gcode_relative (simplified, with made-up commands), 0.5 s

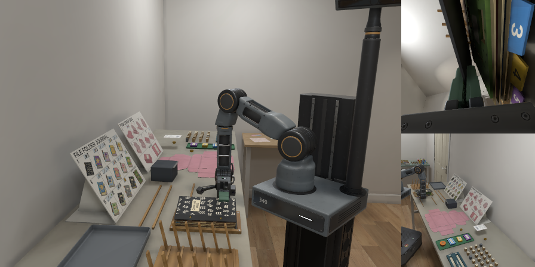R 248 -184 58, 70 70 -16, -11 -12 -99, 2. Base. Camera 1064 593 581, -65 -73 -22, -75 66 1

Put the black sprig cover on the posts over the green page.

G91 G1 X0.0 Y0.1 Z0.3 A-1.3 B0.8 C-0.1 S0.0
